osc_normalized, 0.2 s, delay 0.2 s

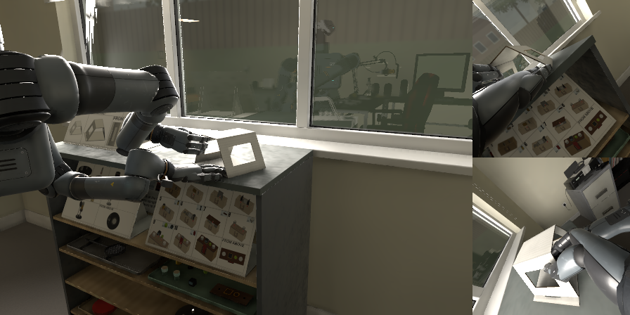R 566 170 937, 95 13 -27, 9 -98 -19, 0, tips 17 36 122, 24 51 124, 6 48 123, -13 47 121. L 500 55 801, 40 9 -91, -89 -19 -41, 28, tips 58 -103 74, 33 -142 97, 6 -153 102, -22 -144 97. Base. Camera 130 -829 1192, 46 84 -28, 87 -49 -2

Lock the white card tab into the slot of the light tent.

[0.004, -0.003, 0.012, 0.005, -0.007, -0.001, 1.00, 0.000, 0.000, 0.000, 0.000, 0.000, 0.000, 0.000, 0.000, 0.000, 0.000, 0.000, 0.000, 0.000, 0.000, 0.000, 0.000, 0.000, 0.000, 0.49, 0.000, 0.000, 0.000, 0.000, 0.000, 0.000, 0.000, 0.000, 0.000, 0.000, 0.000, 0.000, 0.000, 0.000, 0.000]
